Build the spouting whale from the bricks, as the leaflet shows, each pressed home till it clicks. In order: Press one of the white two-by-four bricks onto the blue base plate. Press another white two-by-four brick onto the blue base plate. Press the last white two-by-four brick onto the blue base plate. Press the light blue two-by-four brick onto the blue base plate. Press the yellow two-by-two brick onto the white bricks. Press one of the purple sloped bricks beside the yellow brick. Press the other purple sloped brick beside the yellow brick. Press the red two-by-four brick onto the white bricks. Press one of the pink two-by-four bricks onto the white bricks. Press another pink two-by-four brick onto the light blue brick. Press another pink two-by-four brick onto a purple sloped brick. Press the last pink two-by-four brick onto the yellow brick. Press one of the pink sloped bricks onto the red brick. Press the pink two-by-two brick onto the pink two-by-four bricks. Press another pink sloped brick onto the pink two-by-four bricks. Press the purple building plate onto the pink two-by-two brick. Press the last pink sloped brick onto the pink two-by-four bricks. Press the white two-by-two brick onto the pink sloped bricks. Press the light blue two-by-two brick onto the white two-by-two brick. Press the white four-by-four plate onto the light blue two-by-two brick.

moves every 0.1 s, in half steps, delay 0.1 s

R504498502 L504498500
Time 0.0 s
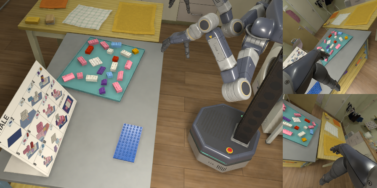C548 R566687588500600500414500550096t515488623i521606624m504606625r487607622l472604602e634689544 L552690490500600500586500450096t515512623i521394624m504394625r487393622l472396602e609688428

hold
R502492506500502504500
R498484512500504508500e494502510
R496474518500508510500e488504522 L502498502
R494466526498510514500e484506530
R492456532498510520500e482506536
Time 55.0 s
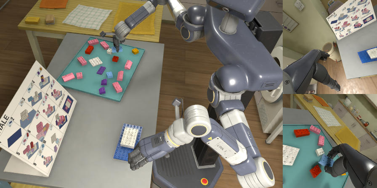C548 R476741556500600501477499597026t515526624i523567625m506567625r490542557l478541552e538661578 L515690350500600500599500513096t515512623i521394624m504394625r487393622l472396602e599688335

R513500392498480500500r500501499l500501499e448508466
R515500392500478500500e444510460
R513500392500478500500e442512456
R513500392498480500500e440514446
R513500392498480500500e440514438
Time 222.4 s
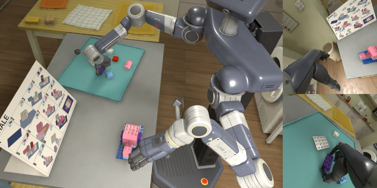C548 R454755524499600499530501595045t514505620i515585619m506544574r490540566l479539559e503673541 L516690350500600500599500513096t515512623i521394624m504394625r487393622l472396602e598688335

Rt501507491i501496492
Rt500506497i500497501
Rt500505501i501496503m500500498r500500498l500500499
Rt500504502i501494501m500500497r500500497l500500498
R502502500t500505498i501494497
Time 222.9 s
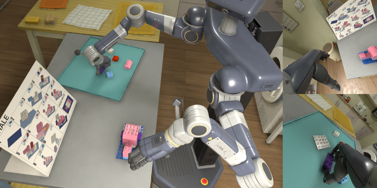C548 R454755525499600500531500595035t515512613i515582614m506544574r490541566l479539559e503674540 L516689350500600500599500513096t515512623i521394624m504394625r487393622l472396602e598688335

R502500500t500506497i500494497m500500498r500500498l500501498
R502494500t500507497i500493497m500500498r500501498
R502484500t500508498m500500497l501501498e498488496
R502476502t500509498i501491498r500501498e498480496
R502468502
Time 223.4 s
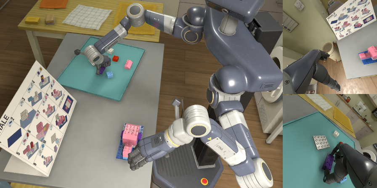C548 R454754525500600500531500595035t516513611i515582612m506544570r490541562l479540556e503672540 L515690350500600500599500513096t515512623i521394624m504394625r487393622l472396602e598688335

R506460490500494500500t500510498i502489497m501500499r499500498l500500499
R512456466500484500500
R520462440500474500500t500512498i502488497m500500498l500500498
R528474418500468500500e492478472
R532482404500466500500t500514498i501486497r500501498e488484460
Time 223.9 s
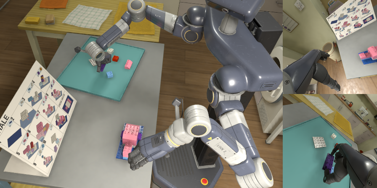C548 R456744517499600500519500598035t515512611i515581612m507544567r490541560l479540554e503665540 L515690350500600500599500513096t515512623i521394624m504394625r487393622l472396602e598688335

R534486400500466500500e486490452
R534488402500466500500t501515497i502485496m500501498l500501499e486492446
R534488402500464498500e488494444
R534488402500464498500t501517496i503483496r500501499l500501499e490496442
R534488402498466500500e492496440
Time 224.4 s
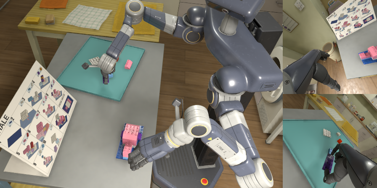C548 R465740489500600501486499599036t515512612i515581612m506545565r490542558l478541553e500662527 L515690350500600500599500513096t515512623i521394624m504394625r487393622l472396602e598688335

R534488402498466500500t501518496i502482495m500500499r500501498l500500499e494498436
R532488402500464500500e498496434
R532488402500464500500e500500430
R534488402500466500500e504500430
R534488402498466500500e508500430
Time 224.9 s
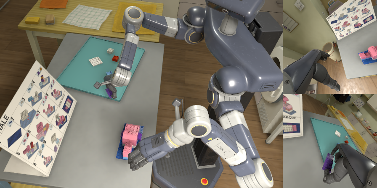C548 R473737461500600501453499588036t516512612i515581612m506545564r490543556l478541551e499661509 L515690350500600500599500513096t515512623i521394624m504394625r487393622l472396602e598688335

R532488404498464500500e512500430
R532488404500464500500e516500430
R534488402500466500500e520502430
R534488402498466500500e524502428
R534490402498464502500e526506434
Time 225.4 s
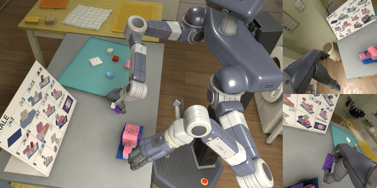C548 R482734433500600501427500568036t516512612i515581612m506545564r490543556l478541551e502661489 L515690350500600500599500513096t515512623i521394624m504394625r487393622l472396602e598688335

R534490402498464502500e530508434
R534492402500466500500e536506434
R532492404500466500500e540506434
R532494406498466500500e540510440
R530498416498468500500e538514448
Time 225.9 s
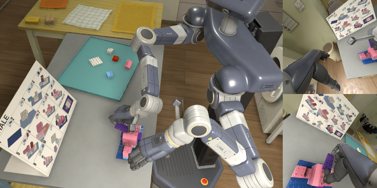C548 R491732405500600501408499540036t516512612i515581612m506545564r490543556l478541551e512662470 L515690350500600500599500513096t515512623i521394624m504394625r487393622l472396602e598688335

R524504430498474500500e534518458
R516510452498482502500e526516470
R510514474498488502500
R506516490498492500500
R504512498
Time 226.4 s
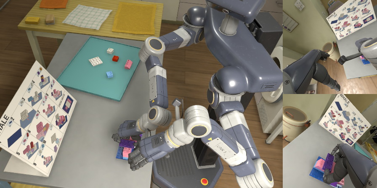C548 R496734387499600501402499519036t516512612i515581612m506545564r490543556l478541551e519666460 L515690350500600500599500513096t515512623i521394624m504394625r487393622l472396602e598688335

hold
R502500502
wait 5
R502498504
hold
hold
hold
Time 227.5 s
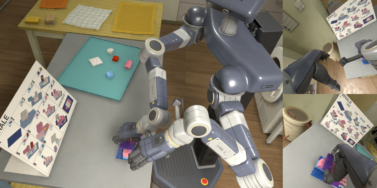C548 R496735387500600500401500517036t516512612i515581612m506545564r490543556l478541551e519667460 L515690350500600500599500513096t515512623i521394624m504394625r487393622l472396602e598688335

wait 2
R500510504490502502500
R500522504480504504500
R502524504486502502500
R502520502
R502514502
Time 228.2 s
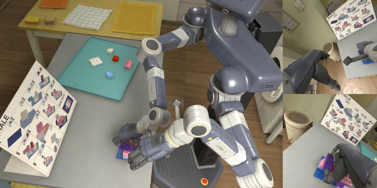C548 R496740387498600491402500519036t516512612i515581612m506545564r490543556l478541551e517668462 L515690350500600500599500513096t515512623i521394624m504394625r487393622l472396602e598688335

R502508502
R502504502
hold
Rt500519496m500500499
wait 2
R502510502
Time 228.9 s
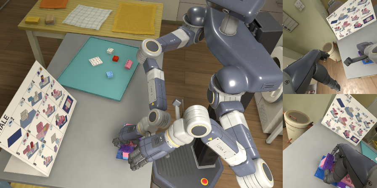C548 R496741387498600491402500519036t516512612i515581612m506545563r490543556l478541551e517670462 L515690350500600500599500513096t515512623i521394624m504394625r487393622l472396602e598688335

R502520504
R502524504
R502528504500500500500e504512496
R502528504e504510496
Re504508496
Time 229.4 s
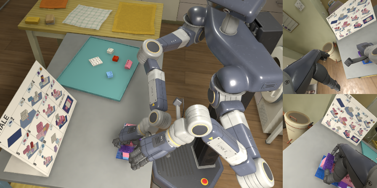C548 R496743387497599490402499519036t515512610i515582612m506545563r490543556l478541551e517671462 L516689350500600500599500513096t515512623i521394624m504394625r487393622l472396602e598688335

R500520504
R502512504
R502508504
R502504504
hold
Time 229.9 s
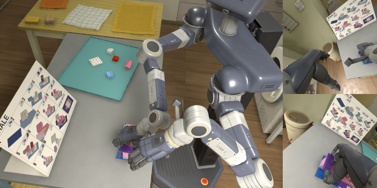C548 R496743387498600490402500519036t515512611i515581612m506545563r490543556l478541551e517670462 L515690350500600500599500513096t515512623i521394624m504394625r487393622l472396602e598688335

R502504504
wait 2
R502502504t502517499i502484498m500500501
R502498504t503509506i501493507m500499505r500498504l501500501
R502494504t500496512i500506512m500500506r500496505l501498505
R502494502t495490511i500511511m500498508r500498505l501498507
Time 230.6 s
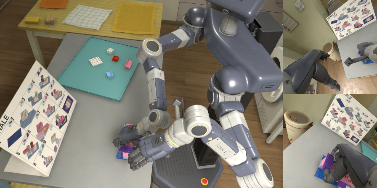C548 R496741387497599490402499519034t516513615i515580616m506544566r490542558l478541552e517669462 L516689350500600500599500513096t515512623i521394624m504394625r487393622l472396602e598688335

R502498502t496488507i500514507m500500507
R500490502t502490502i500509502m500500505r500500502l500500504
R500472504t504496500i500502500r500500502l500500502
R502460508500504500500t502498500i500499500r500500502
R502460532500514500500r500500502
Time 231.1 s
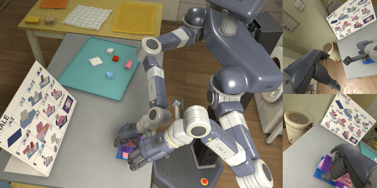C548 R496737387498600491402500519053t516501625i515594626m506544574r490540563l478539559e516668463 L515690350500600500599500513096t515512623i521394624m504394625r487393622l472396602e598688335

R502466562500522500500t499500500r500500502e480468530
R498478588502528500500r500500502
R499490606502532498500
R499498612502534498500e466486558
R499500612502534498500e470484560
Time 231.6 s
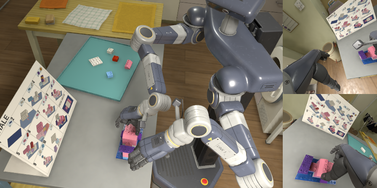C548 R496731408496600492409500542053t515501625i515593626m506544574r490540566l478539560e510661473 L515690350500600500599500513096t515512623i521394624m504394625r487393622l472396602e598688335

R499502612502534498500e472490562
R499502612504534498500e474494564
R501504614504534498500e478494566
R501506614502536498500e482492568
R499508612502536498500e490476566
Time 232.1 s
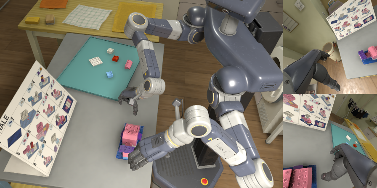C548 R495732435495600495425500566053t515501625i515593626m506544574r490540566l478539560e502657492 L515690350500600500599500513096t515512623i521394624m504394625r487393622l472396602e598688335

R499506612502534498500e496472568
R499506612502534498500e496484574
R499508612502534498500e498494578
R499508610502534498500e502496582
R499506610502534498500e508494584
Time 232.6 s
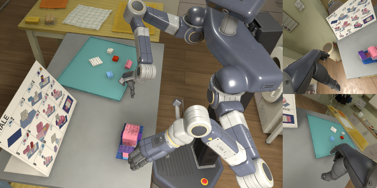C548 R495734469496600498454500589053t515501625i515593626m506544574r490540566l478539560e501652513 L515690350500600500599500513096t515512623i521394624m504394625r487393622l472396602e598688335

R499506610502534498500e514492586
R499508610502532498500e520492586
R499506610502532498500e528492586
R499506612500534498500
R499506612500534498500e540518596
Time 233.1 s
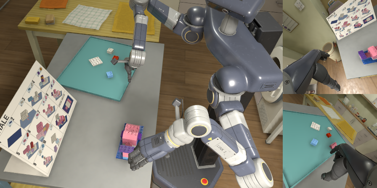C548 R494736500497600500484500599053t515501625i515593626m506544574r490540566l478539560e506650537 L515690350500600500599500513096t515512623i521394624m504394625r487393622l472396602e598688335

R499506610502534498500e544534600
R499508608500532498500e552546596
R499508604500532498500e554534578
R500512588502528498500e546526558
R500514568502520500500
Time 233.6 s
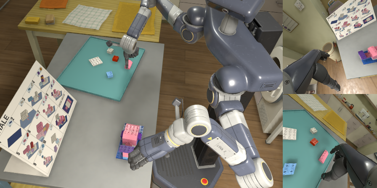C548 R493738529499600500516500599053t515501625i515593626m506544574r490540566l478539560e520658563 L515690350500600500599500513096t515512623i521394624m504394625r487393622l472396602e598688335

R500518542500514500500e516500514
R500522522500510500500
R500516508
R502510502
hold
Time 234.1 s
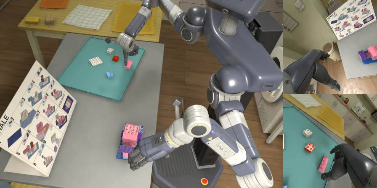C548 R493743538500600500526500597053t515501625i515593626m506544574r490540566l478539560e525660568 L515690350500600500599500513096t515512623i521394624m504394625r487393622l472396602e598688335

hold
hold
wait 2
R500500498
hold
R502500500
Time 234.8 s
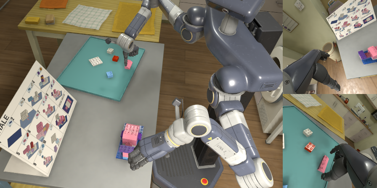C548 R493743537500600500526500597053t515501625i515593626m506544574r490540566l478539560e524661568 L515690350500600500599500513096t515512623i521394624m504394625r487393622l472396602e598688335

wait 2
Rm500500501
Rt500497500i502504500m499501512
Rt500492500i505508500m499509532
Rt500489499i506510499m499537546
Rt500491498i506508498m501559536
Ri504504499m501545517
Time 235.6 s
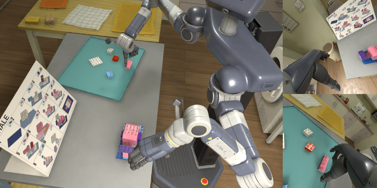C548 R493743537500600500526500597064t515495625i519600626m505547599r490540566l478539560e524661568 L515690350500600500599500513096t515512623i521394624m504394625r487393622l472396602e598688335

Rm501528502
Rm501511499
hold
Rm500502500
hold
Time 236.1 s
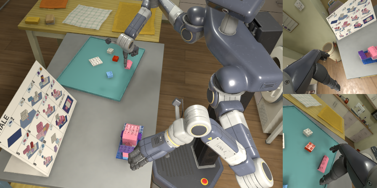C548 R493743537500600500526500597096t515488623i524606624m507606625r490540566l478539560e524661568 L515690350500600500599500513096t515512623i521394624m504394625r487393622l472396602e598688335

hold
R502516502t500504501i500498500m500498500
R502532504t500510502i500490501m500490500
R502540504i500487501m500488500
R502538504500498500500t500507500i500494500m500489500
R502526502t500504500i500496500m500495500
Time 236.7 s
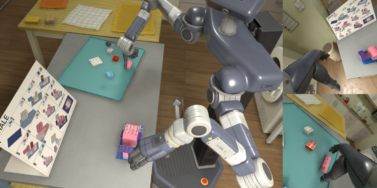C548 R493749538500600500526500597086t515496625i524596625m506597625r490540566l478539560e523665568 L515690350500600500599500513096t515512623i521394624m504394625r487393622l472396602e598688335

R502512502t500504500m500498500
Rt500504501i500497500m500498500e496494496
Rt500511501i500494501m500494500r500500498l501500498
Rt500503500i500499500m500498500r500500499l501500500
R502500500t500498499i500502500m500502500r500500501
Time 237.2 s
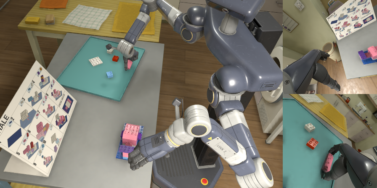C548 R493753538500600500525500597071t515504625i524590626m506590625r490540566l479539559e522666568 L515690350500600500599500513096t515512623i521394624m504394625r487393622l472396602e598688335

Rm500503500r500500501l500500501
hold
Rt500504500i500497500m500496500
Rt500506500i500496500m500495500
Ri500496500m500495500
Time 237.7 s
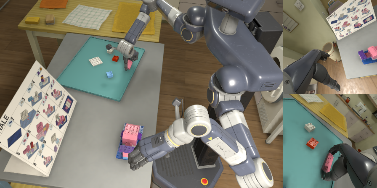C548 R493753538500600500525500597073t515503624i524591626m506591625r490540566l479539560e522666567 L515690350500600500599500513096t515512623i521394624m504394625r487393622l472396602e598688335

Rt500505500i500496500m500495500
Rt500505500i500496500m500495500
Ri500496500m500495500
Rt500499500i500496500m500501500
Rt500505500i500499500m500498500
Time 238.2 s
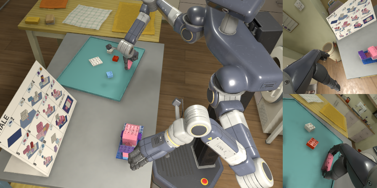C548 R493753538500600500525500597061t515509624i524585626m506584626r490540566l479539560e522666568 L515690350500600500599500513096t515512623i521394624m504394625r487393622l472396602e598688335

Rt501516499i500495500m500493499r500501498l500500498
Rt502526497i499490500m500488498r500500497
R502496500t502527496i499488499m500486497r500500497l501500497
R504480500t501527496i499486499m500485497r500500497
R504464500r500500497l501501498
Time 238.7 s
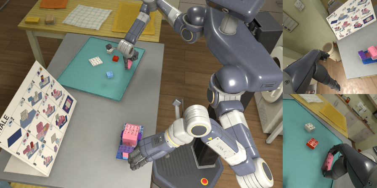C548 R493752538500600500525500597058t515511624i524584626m506584625r490540563l479539557e522666568 L515690350500600500599500513096t515512623i521394624m504394625r487393622l472396602e598688335

R502452488500492500500r500500497l500500498
R504446468500482500500t502527495r500500497l500500498
R506456436500472500500e474474468
R506472412500466500500r500501497l500501498e454472444
R506484400500464500500t502527495i498485498l500501498e444472424
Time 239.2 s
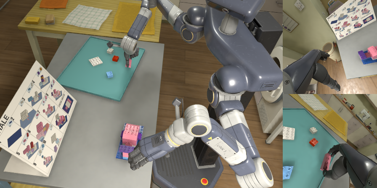C548 R494741527500600500509500600056t515512624i524584626m507582625r490540559l479540554e521659565 L516690350500600500599500513096t515512623i521394624m504394625r487393622l472396602e598688335

R508488398500464500500e446484422
R508488398500462500500r499501499l500501498e452498428
R508488400498462500500e458504424
R508490400498464500500e464490414
R508490400500464500500t503527495r500501499e470478406
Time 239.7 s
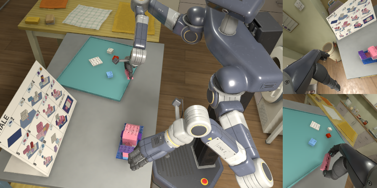C548 R495737499500600500473500596056t514512624i524585625m507582625r490542557l478541551e507656544 L515690350500600500599500513096t515512623i521394624m504394625r487393622l472396602e598688335

R508488400500462500500e478484408
R508488400498462500500e482500420
R508488400498464500500e486504424
R506488402498464500500e494500420
R508488402500462500500
